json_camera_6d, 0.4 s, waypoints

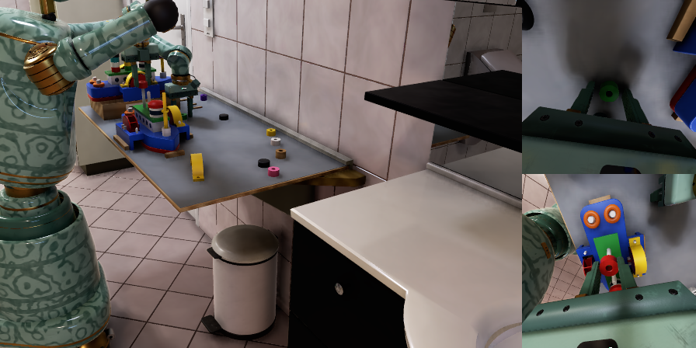R -388 -300 1608, -1 91 41, 84 -21 49, 29. L -292 -220 1828, -2 91 41, -84 21 -50, 50. Base. Camera 1331, 2 -91 -40
{"right": {"position": [-0.388, -0.300, 1.608], "rotation": [-0.537, -0.349, 0.768, 0.844, -0.208, 0.495], "gripper": 0.029}, "left": {"position": [-0.292, -0.220, 1.828], "rotation": [0.542, 0.354, -0.762, -0.840, 0.209, -0.500], "gripper": 0.050}, "base": [0.000, 0.000, 0.000]}

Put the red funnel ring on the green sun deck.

{"right": {"position": [-0.389, -0.272, 1.620], "rotation": [-0.523, -0.354, 0.775, 0.852, -0.200, 0.484], "gripper": 0.028}, "left": {"position": [-0.292, -0.219, 1.828], "rotation": [0.532, 0.354, -0.769, -0.847, 0.206, -0.491], "gripper": 0.050}, "base": [0.000, 0.000, 0.000]}
